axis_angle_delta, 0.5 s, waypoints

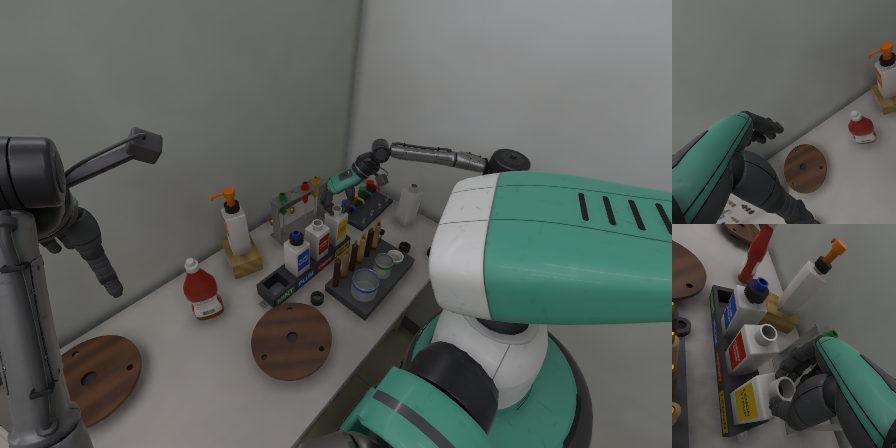R 539 -214 179, 0 2 -100, 63 78 2, 21, tips 15 30 124, 22 65 125, 4 67 125, -13 60 122, -28 62 109. L 481 352 472, 0 -1 -100, -100 0 0, 96, tips 15 12 123, 21 -106 124, 4 -106 125, -13 -107 122, -28 -104 102. Base. Camera 97 348 800, 45 -57 -69, -74 -67 7

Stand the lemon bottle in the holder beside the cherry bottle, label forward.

right position: 0.0 0.0 -0.6; rotation: 0.72 -0.68 -0.10 0.1; gripper: 0.7; thumb: 0.1 1.1 -0.3; index: -0.1 -0.7 -0.2; middle: 0.0 -0.5 -0.2; ring: 0.0 0.0 0.0; little: 0.0 0.0 0.0
left position: 0.0 0.0 0.0
base: 0.0 0.0 0.0
